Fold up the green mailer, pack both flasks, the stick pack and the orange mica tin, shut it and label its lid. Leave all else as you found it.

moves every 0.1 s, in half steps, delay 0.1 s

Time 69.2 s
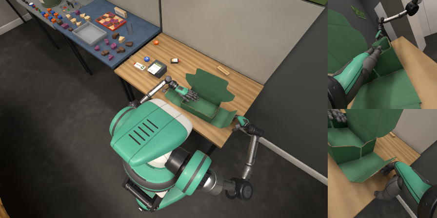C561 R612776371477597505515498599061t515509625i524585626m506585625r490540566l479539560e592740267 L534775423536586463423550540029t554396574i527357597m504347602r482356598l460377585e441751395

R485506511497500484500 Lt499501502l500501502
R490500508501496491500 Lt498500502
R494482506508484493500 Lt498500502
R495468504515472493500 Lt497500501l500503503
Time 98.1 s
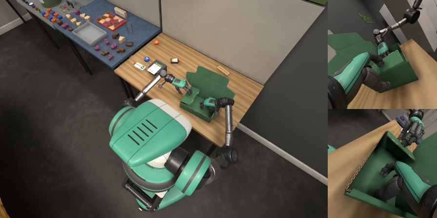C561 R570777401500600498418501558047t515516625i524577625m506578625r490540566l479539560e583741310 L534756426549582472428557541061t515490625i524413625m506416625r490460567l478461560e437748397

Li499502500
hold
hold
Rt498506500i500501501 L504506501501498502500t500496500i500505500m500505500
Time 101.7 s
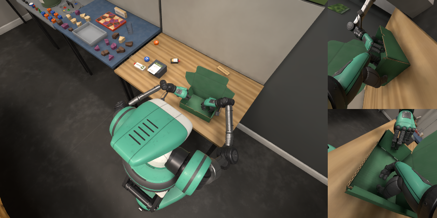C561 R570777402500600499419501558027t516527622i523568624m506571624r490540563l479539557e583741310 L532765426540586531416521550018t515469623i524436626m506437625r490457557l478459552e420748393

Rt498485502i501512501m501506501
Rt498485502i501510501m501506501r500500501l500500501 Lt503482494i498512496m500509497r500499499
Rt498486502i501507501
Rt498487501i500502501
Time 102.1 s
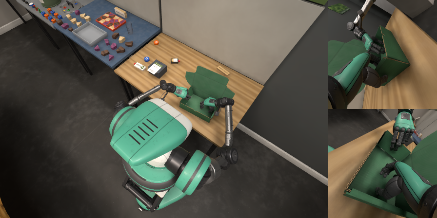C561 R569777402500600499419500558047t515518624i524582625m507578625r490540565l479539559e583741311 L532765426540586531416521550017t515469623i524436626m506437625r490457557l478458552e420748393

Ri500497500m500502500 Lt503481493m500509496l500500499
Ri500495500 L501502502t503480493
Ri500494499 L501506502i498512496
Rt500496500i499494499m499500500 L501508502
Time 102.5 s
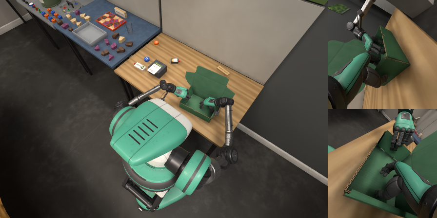C561 R569777402500600499419501558055t514511625i524581626m507580625r490540566l479539560e583741311 L532765426540586531416521551017t515468623i524436626m507437625r490457556l478458551e420748392

Rm499499500 L500510500i498513496m499510496
Rt501499500 Lt503477491i498514495m499512495
Rt502500500i500501500m500498500 Lt504475490i498516495m499513494
Rt502501500m500497500 L503508501499502503500t505475490
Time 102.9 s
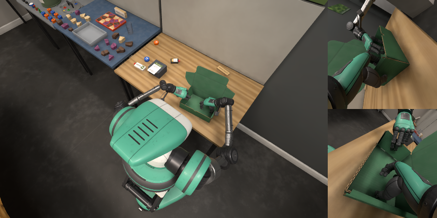C561 R569777402500600499418501558053t513510625i523576625m506580625r490540566l479539560e583741310 L532766426541586531416521550015t514467623i523437625m506437625r490457556l478458551e419748392

Rt502503500
Rt502504500m500496500
Rt502505500
Rt503505500
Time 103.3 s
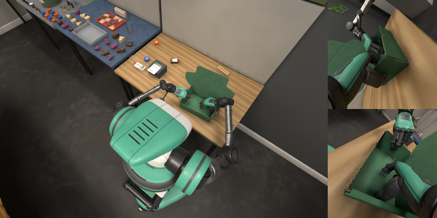C561 R569777402500600499418501558052t514511624i523577625m506579625r490540566l479539560e583741310 L532766426540586531417521551013t514466622i523438625m506438625r490457556l478458551e420748393

Rt503506500 L504512499501500502500
Rt503507500i500500501 L504518499502500506500
L504522499503500509500
Rt503508500m500499501 L506528498503500509500
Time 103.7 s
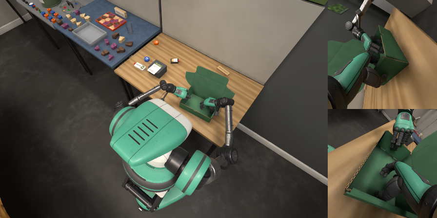C561 R569777402500600499418501558050t514513624i523578625m506577625r490540566l479539560e583741310 L531766426539586532416518551012t514465622i523439625m506439624r490457556l478458551e420748393

Rt503507500m500501500 L506532498503500509500
Rt503507500i501500500 L506534498504502511500t505478491i499512495
L506538498504502511500
Rt502505500m500501500 L507540496502502512500
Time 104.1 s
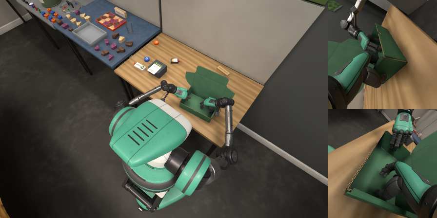C561 R569777402500600499419500558046t516516624i523578626m506577625r490540566l479539560e583741310 L531767427534587537415511552007t514464621i523443624m506442623r490456555l478458551e421747394

L505540496
L505542496t504479492
Rt501503500 L505542496497500505500
Rt500502500
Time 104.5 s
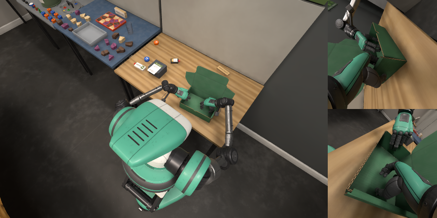C561 R569777402500600499419501558045t516518624i524578625m506578625r490540566l479539560e583741310 L531767427532587538415508552004t513464621i523445623m506444622r490456555l478458550e422747395

Rt500501500
L505540496
Rt500500501
Lt504484495i499504499m500503499
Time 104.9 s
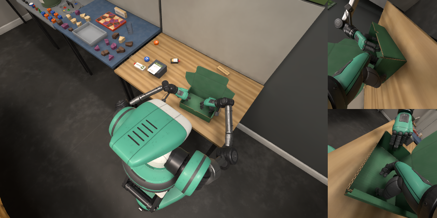C561 R569777402500600499419500558045t516518624i524578625m506578625r490540566l479539560e583741310 L531767427531587539414507551004t513464622i523446623m506444622r490456555l478458550e422747395

Rt499499500i501500500 L505542496t504488496i499502499m500501499
Lt503490498i499501500m500501500
Rt499498500 L503542497t503491498i500499500m500499500
Lt503492498
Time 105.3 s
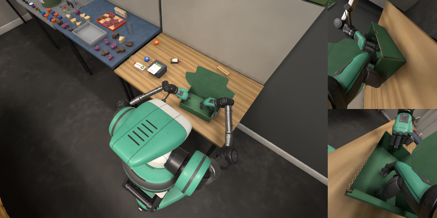C561 R569777402500600499419501558045t516518624i524578625m506578625r490540566l479539560e583741310 L532768426531587539414507551006t513466622i522446623m506444622r490456555l478458550e422747394

Rt499498500 L503542497495502504500t503493498
Rt499497500 Li500499500m500499500
Rt499497501 L501542497t503494499i500499501m500498501
Ri500501500 L501542497i500499501
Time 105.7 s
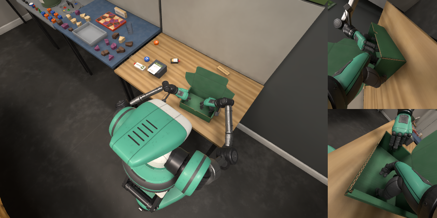C561 R569777402500600499419500558045t516518624i524577625m506578625r490540566l479539560e583741310 L532768426531587539415507552009t513467623i523444623m506443622r490456555l478458550e422748394

R504504505t498497501 L504504505500500500500t503491498i500501500m500501500r500500501
Rt498496500i499500500 Li500502500m500503500
Rt498495500 Lt502491498i500502500
L502506499498500501500i500503499
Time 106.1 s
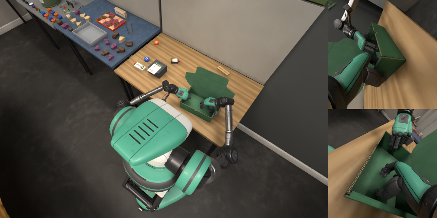C561 R569777402500600498419501558047t516515624i524578625m506578625r490540566l479539560e583741311 L532768427531586539415507552007t515466623i523444624m506443623r490456555l478458550e422748395

Lt501491498i500503499m500502500
L500510500m500503499
Rt499499500 L497522499t500492498
Rt500499500 L497532499i499504499m500503499
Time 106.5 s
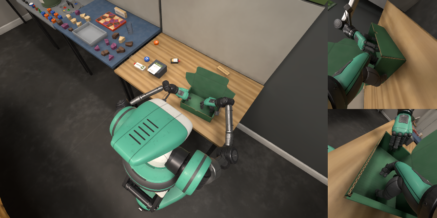C561 R569777402500600499419501558048t514515624i523578625m506578625r490540566l479539560e583741311 L533768427532586539415508552006t515465623i523445624m506444624r490456555l478458551e422747394

L497538499497498503500
L497540499t501492497
Rt501499500 Li500503499
hold
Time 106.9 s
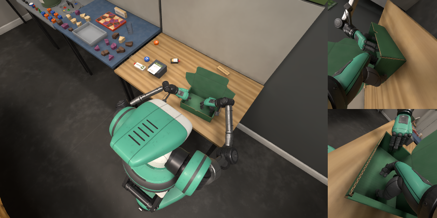C561 R569777402500600499419500558048t514515625i523578625m506578625r490540566l479539560e583741311 L533768427532586540414508551006t515466623i523446624m506444624r490456555l478458550e422748394

Rt502500501
hold
L496538499t501494499i500501500m500501500
Rt502500500 L496534499t500499500
L496528499t500501500i500499500m500499500
Rt503500500 L496522499t500501500i500499500m500498500
Rt503501500 L496516499t500502500i500498500m500498500
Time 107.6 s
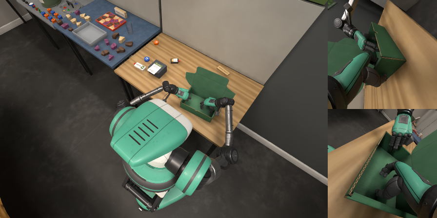C561 R570777402500600499419501558048t514515625i523578625m506578625r490540566l479539560e583741311 L533768427531586539414508551008t514467623i524445624m506443624r490456555l478458550e422748394

Lt500502500i500497500m500497500
R500494500 L496504499t500507500i500490500m500491500r500502502l500501501
R497462499 L496466501t500513501i500484501m500485501r500501505l501502505
R498428501t500501500 L498426501t501518501i500481501m500482501r500502506l501501504
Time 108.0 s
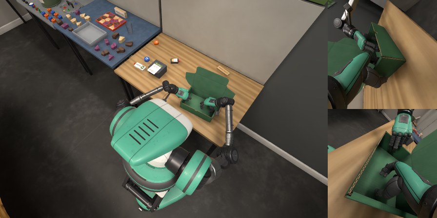C561 R569774402499600498419500558047t517516625i523578625m506578625r490540566l479539560e584740311 L532766427530587538414507551025t514474624i524435625m506434624r490457558l478460552e422747395

R499410498t499500500 L499398503498498501500t501513501i500486501m500486501r500502507l501502504
R501410496t498500500 L493404504492496502500i500492500r500501504l501501504
R499412498 L487426511481490506500l501501504
R503416497500502500500 L480450515472484509500r500500502
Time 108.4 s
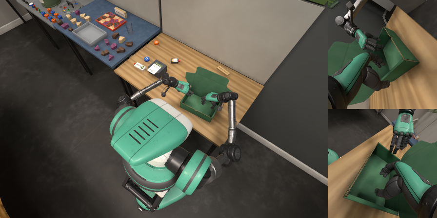C561 R570756402499600499419500558047t515516625i523578625m506578625r490540566l479539560e586734314 L530747428527590534412508547052t515487625i524420625m506420625r490459564l479461558e426741401

R513420487503510501500 L475464519466482513500
R526430477504518505500 L475472519466482513500l500500501
R536446469506524506500 L476474516466482513500r500501501
R541462465506528506500 L476476516466482513500
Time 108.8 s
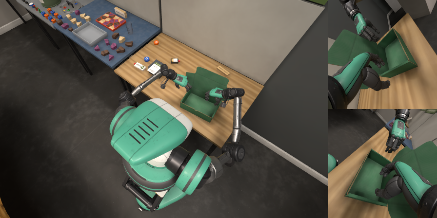C561 R574741398497600502426496567047t515516625i523578625m506578625r490540566l479539560e590731311 L525741431516598514406510533052t515487625i524420625m506420625r490459566l479461559e429737405

R541468465506530506500 L475476519468482513500
R536474469506526506500 L478480516472484511500
R522486482503514503500 L486488509484490508500
L495496504494496502500
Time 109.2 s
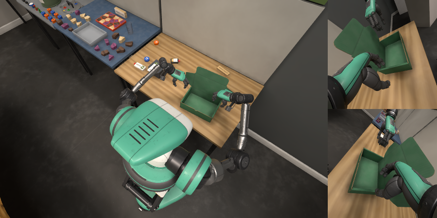C561 R581736393495600507439491578047t515516625i523578625m506578625r490540566l479539560e593732302 L520737433508600497403508522052t515487625i524420625m506420625r490460566l479461560e431734407

hold
R498500501
hold
hold
L499500496
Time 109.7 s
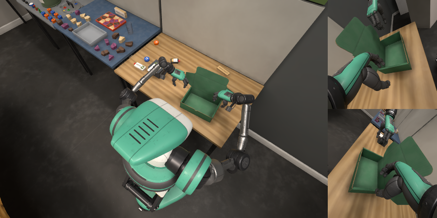C561 R581736393495600507439491578047t515516625i523578625m506578625r490540566l479539560e593732302 L520737433508600496403509521052t515487625i524420625m506420625r490460566l479461560e431734407

R499498498 L498498494
hold
hold
hold
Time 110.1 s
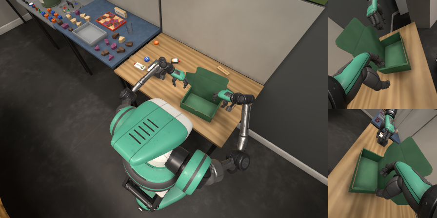C561 R581735393495600507439491578047t515516625i523578625m506578625r490540566l479539560e593732302 L520736432508600497403509521052t515487625i524420625m506420625r490460566l479461560e431734407

R512504486 L466506532503486503500t500504500i500495500m500495500
R524506469501502502500 L433510564506474504500t500507500i500493500m500493500
R529508459 L415510581506468506500
R529508459502502499500 L416510578506468506500i500497500
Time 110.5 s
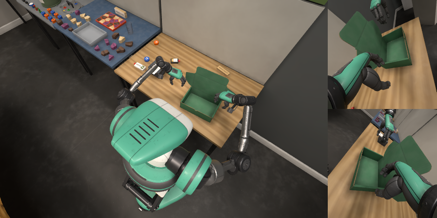C561 R584736389494600507439491579047t515516625i523578625m506578625r490540566l479539560e594733297 L511738441506600500401506510062t515492625i524415625m506415625r490460566l479461560e422732406

R531508460502502499500 L418510577508468506500
R532508462 L419512579508468506500
R530508463501502502500 L419512579508468506500
R529508461 L419510579506468506500
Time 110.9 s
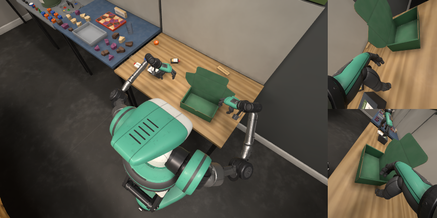C561 R591738381494599509440490579047t515516625i523578625m506578625r490540566l479539560e596734289 L494740458502600505401503487066t515494625i524413625m506413625r490460566l479461560e413729403

R529506461 L417510580506468506500
R529506461500502500500 L419512579508468506500
R529508461 L418512577509468508500
R531508460501502502500 L418510577509468508500
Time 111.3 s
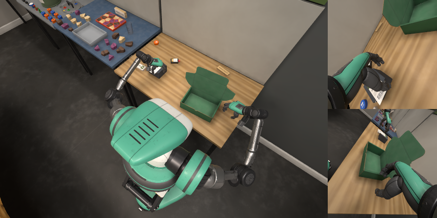C561 R597739372494599509442489580047t515516625i523578625m506578625r490540566l479539560e596734281 L477743474497599510407500464066t515494625i524413625m506413625r490460566l479461560e408726402

R530508463 L421510579508468506500
R530508463501502502500e502492461 L419510579508468506500
R530508463 L419510581508468506500
R531506460500502500500 L421510579508468506500
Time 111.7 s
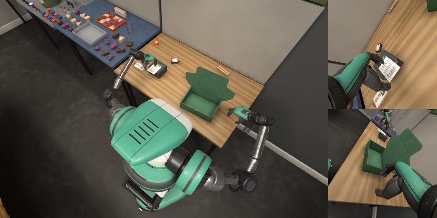C561 R603741365493599510443487581047t515516625i523578625m506578625r490540566l479539560e596733273 L459745491490599513417499444066t515494625i524413625m506413625r490460566l479461560e407723403

R529508461500502500500 L421512579508468506500
R531508460 L421510581509468508500
R529508461501502502500 L421510581509468508500
R529506465 L428510576508470506500
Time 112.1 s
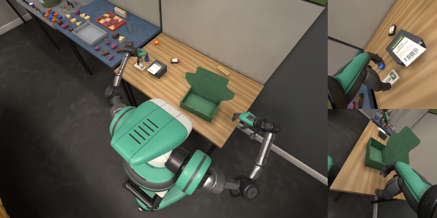C561 R609742357493599511444487582047t515516625i523578625m506578625r490540566l479539560e596733267 L444747506484598514431499428066t515494625i524413625m506413625r490460566l479461560e411721406

R518504477 L453506549506480504500
R506500492500500500500
R499500498
hold
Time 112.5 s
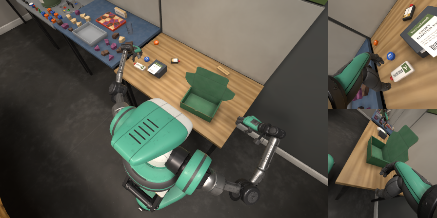C561 R612743352492599511444486582047t515516625i523578625m506578625r490540566l479539560e596732264 L434748516479597514442499419066t515494625i524413625m506413625r490460566l479461560e417718410

hold
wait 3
L500498500
hold
hold
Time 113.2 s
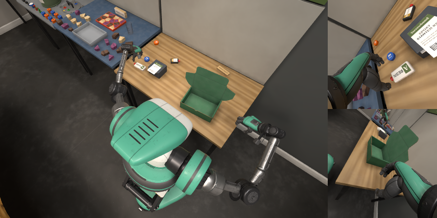C561 R612743352492599511444486582047t515516625i523578625m506578625r490540566l479539560e595732264 L434748516479597515442500419066t515494625i524413625m506413625r490460566l479461560e417718410

hold
L505542496
L508584491
L508608491
L503600495
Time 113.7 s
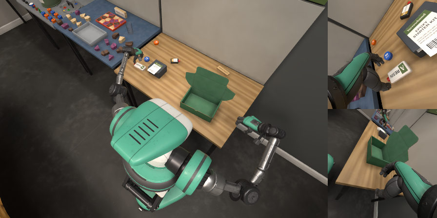C561 R612743352492599511444486582047t515516625i523578625m506578625r490540566l479539560e595732264 L435759515479597515442500419066t515494625i524413625m506413625r490460566l479461560e416723407

L501580497
L499554498
L499526498
hold
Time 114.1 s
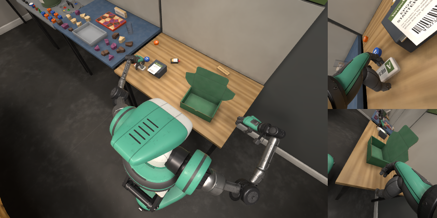C561 R612743352492599511444486582047t515516625i523578625m506578625r490540566l479539560e595732264 L436773515479597515442500419065t515494625i524414625m506413625r490460566l479461560e418727406

hold
hold
R501500502 L498500501t500498500i501503500m500503500
L498494501t500496500i501505500m500505500
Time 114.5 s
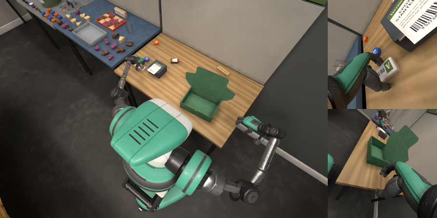C561 R612743352492599511444486582047t515516625i523578625m506578625r490540566l479539560e595732264 L436773515480597515442501419065t515494625i523413625m506414625r490460566l479461560e418727406

L500494500m500505500
Lt500496500i500505500m500505500
L499496498t500496500i500505500m500505500
Li500505500m500505500
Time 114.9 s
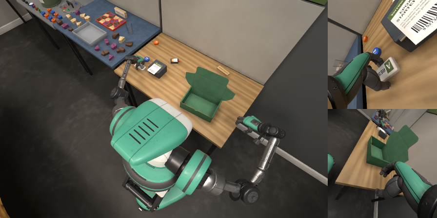C561 R612743352492599511444486582047t515516625i523578625m506578625r490540566l479539560e596732264 L436773515479597515442500419054t515489625i524420625m506420625r490460566l479461560e418727406

Lt500496500i500505500m500505500
L500498500t500496500i500505500m500505500
Lt500496500i500505500m500505500
L500490500i499501500m500501500
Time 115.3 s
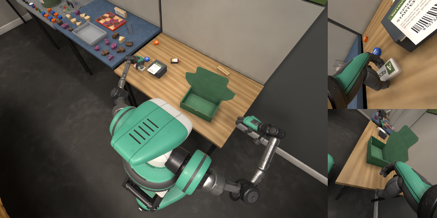C561 R612743352492599511444486582047t515516625i523578625m506578625r490540566l479539560e596732264 L436772515479597515442500419047t515487625i524425625m506425625r490460566l479461560e418727406

L500452500t500489499i499503500m500503499r500500498l500499498
L500412500t501482497i499506499m500506498r500500497l501500497
L504388494500502500500t501482497i499508499m500508498r500500497l501500497
L515394482500504500500t501482497i499511498m500511497r500500497l501499497
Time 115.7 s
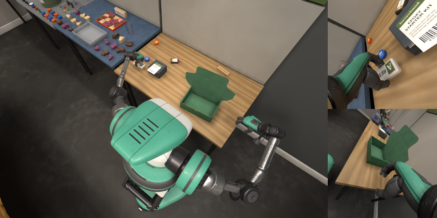C561 R612743353492599511444486582047t515516625i523578625m506578625r490540566l479539560e595732264 L436758514479597515441500419045t516484625i524424626m506424625r490460563l479461557e416723407

L534426457500512500500r500500497l501500497e462488487
L555464431500522500500t500482497r500500497l500500498e447502473
L569490416498528501500r500500497l500500498e444508466
L572496411497528499500
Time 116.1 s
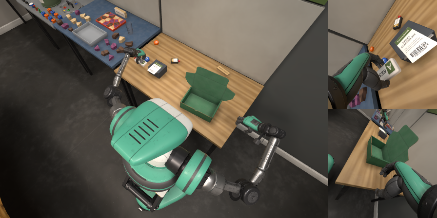C561 R612743353492599511444486582047t515516625i523578625m506578625r490540566l479539560e595732264 L446748502480596518431500427045t515485625i524425625m506425625r490460560l479461554e406722403

L572500411497528499500r500499497l500499498
L572500413499528498500
L572502413499528498500
L572500411497528499500
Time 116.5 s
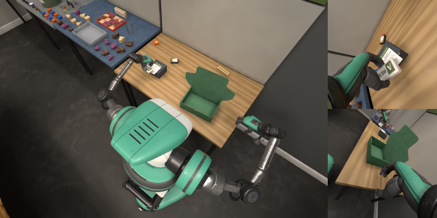C561 R612743352492599511444486582047t515516625i523578625m506578625r490540566l479539560e596732264 L461748485484596522418500442045t515485625i524425625m506425625r490459557l479460552e398722397

L570500412497528499500r499499499l500499499
L570500412497528499500
L572500413497528499500
L572500413497528499500r500498499l500499500
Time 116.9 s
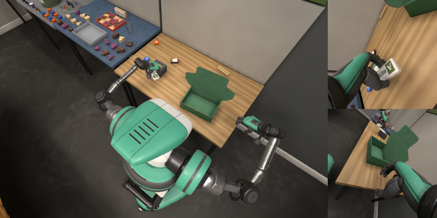C561 R612743352492599511444486582047t515516625i523578625m506578625r490540566l479539560e596732264 L475748467489596524409499459045t515485625i524425625m506425625r490459556l478459551e396722395

L572500413499528498500
L571498414499528498500
L571498414499528498500
L571498416497528499500
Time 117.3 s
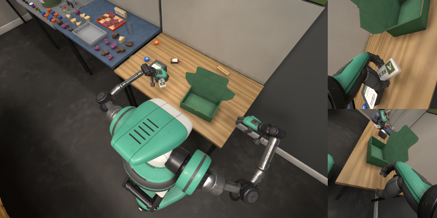C561 R612743352492599511444486582047t515516625i523578625m506578625r490540566l479539560e596732264 L490748449494596526402500478045t515485625i524425625m506425625r490457556l478458551e398726396

L574500419497528499500
L578498424499528498500
L584498428499528498500
L590498435500528500500
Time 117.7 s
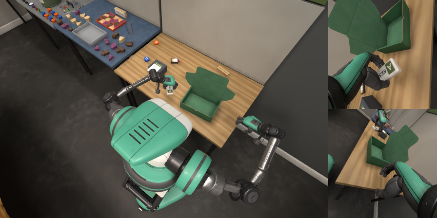C561 R612743352492599511444486582047t515516625i523578625m506578625r490540566l479539560e596732264 L507748433500597526400500498045t515485625i524425625m506425625r490457556l478458551e408732399

L596500445500528500500
L598498451497528499500
L601498454497528499500
L601498456499526498500
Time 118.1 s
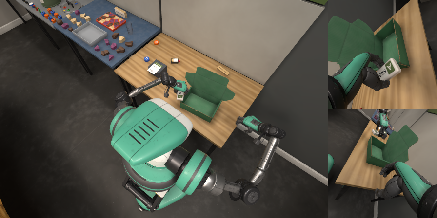C561 R612743353492599511444486582047t515516625i523578625m506578625r490540566l479539560e596732264 L527748422504597525402499519045t515485625i524425625m506425625r490457556l478458551e428738404

L602498458501526497500
L601498461499528498500
L602500458500528500500
L602500458499526498500
